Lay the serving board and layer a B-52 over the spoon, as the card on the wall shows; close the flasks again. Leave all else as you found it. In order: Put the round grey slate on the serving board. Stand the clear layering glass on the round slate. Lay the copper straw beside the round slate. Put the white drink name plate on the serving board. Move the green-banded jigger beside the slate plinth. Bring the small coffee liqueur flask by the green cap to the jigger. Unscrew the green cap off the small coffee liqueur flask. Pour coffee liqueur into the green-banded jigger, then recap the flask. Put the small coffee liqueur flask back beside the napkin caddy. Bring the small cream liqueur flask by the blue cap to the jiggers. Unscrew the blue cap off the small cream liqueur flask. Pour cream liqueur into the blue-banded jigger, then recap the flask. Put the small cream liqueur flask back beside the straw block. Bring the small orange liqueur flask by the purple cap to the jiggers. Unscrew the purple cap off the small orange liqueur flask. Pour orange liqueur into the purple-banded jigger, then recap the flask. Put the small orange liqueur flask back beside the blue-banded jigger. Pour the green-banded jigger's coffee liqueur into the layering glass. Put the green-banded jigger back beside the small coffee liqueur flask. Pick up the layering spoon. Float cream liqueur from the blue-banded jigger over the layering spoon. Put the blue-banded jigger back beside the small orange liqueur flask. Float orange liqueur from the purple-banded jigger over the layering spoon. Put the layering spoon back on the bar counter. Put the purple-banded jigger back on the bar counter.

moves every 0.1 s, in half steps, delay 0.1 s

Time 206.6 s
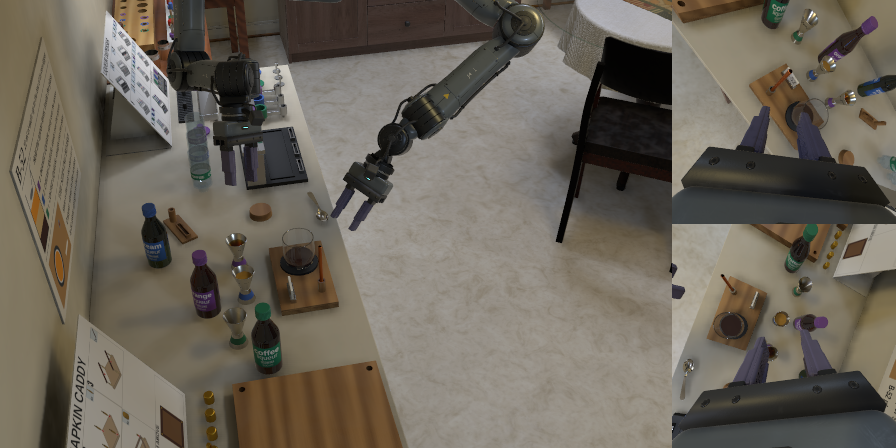C539 R442742590502590457430471435046e403724685 L493774597451579464418472550040e591691651

L464528590518468484500
L468528593517466485500
L469528594514466484500
L471526598512468485500
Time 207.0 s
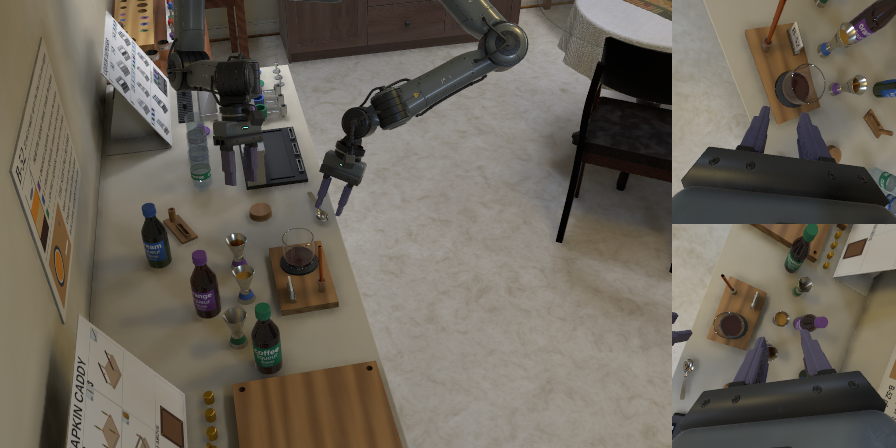C539 R442742590502590457430471435046e403724685 L485780618469589465406477523040e582702654

L474524596510470487500
L478524598509470485500
L479526600508470486500
L479526600506470487500
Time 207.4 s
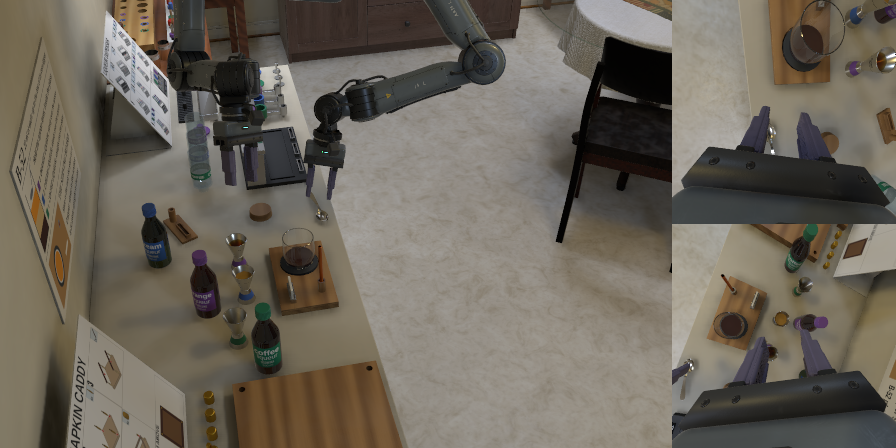C539 R442742590502590457430471435046e403724685 L479786640488594467401486498040e572712658

L484526597505470485500
L487526597503472486500
L488524592503474489500
L493518565502480492500
